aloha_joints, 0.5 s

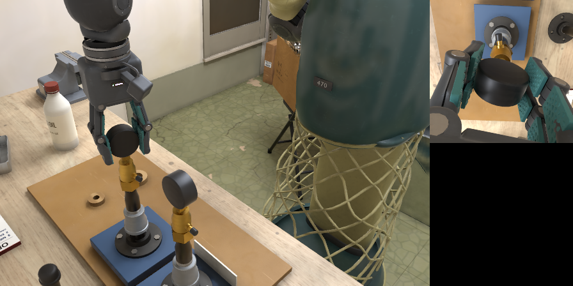R joints 142 -12 14 73 0 -68 121, 843 39 266, 0 0 -100, 97 -23 0, 49. Torso joints 621. Base. Camera 1080 528 620, -55 -62 -56, -74 67 0
[2.480, -0.209, 0.248, 1.275, 0.008, -1.180, 2.119, 0.44, 0.621, 0.000, 0.000, 0.000]

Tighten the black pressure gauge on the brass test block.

[2.474, -0.204, 0.258, 1.270, -0.011, -1.188, 2.075, 0.62, 0.621, 0.000, 0.000, 0.000]
